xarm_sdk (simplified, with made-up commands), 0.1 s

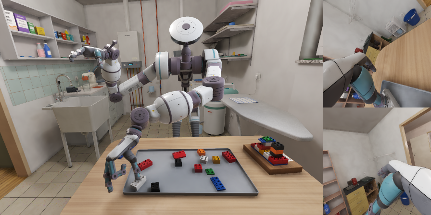R 567 -547 496, 82 20 -54, 45 -80 39, 119, tips 21 -14 152, 30 130 154, 6 130 155. L 931 -268 52, 41 26 -87, -70 70 -13, 60, tips 21 -3 153, 21 -112 155, 9 -54 93. Camera 1380 -53 482, -95 -12 -29, -11 99 -5
right.set_servo_cartesian([567.4, -547.5, 495.6, 144.0, -48.3, 57.7])
right.set_gripper_position(850)
right.move_thumb(21.3, -13.6, 151.9)
right.move_index(29.9, 129.6, 153.6)
right.move_middle(5.7, 130.3, 154.5)
left.set_servo_cartesian([930.9, -268.4, 52.1, -171.6, 28.0, -130.8])
left.set_gripper_position(429)
left.move_thumb(21.4, -2.9, 153.2)
left.move_index(21.3, -112.4, 154.8)
left.move_middle(8.9, -54.2, 92.5)

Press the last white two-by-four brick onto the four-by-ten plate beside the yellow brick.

right.set_servo_cartesian([567.5, -547.6, 494.9, 144.0, -48.3, 57.7])
right.move_thumb(21.2, -13.5, 151.9)
left.set_servo_cartesian([927.1, -273.1, 51.1, -171.7, 27.9, -130.9])
left.move_thumb(21.5, -2.7, 153.2)
left.move_index(21.4, -112.3, 154.8)
left.move_middle(8.9, -54.2, 92.7)
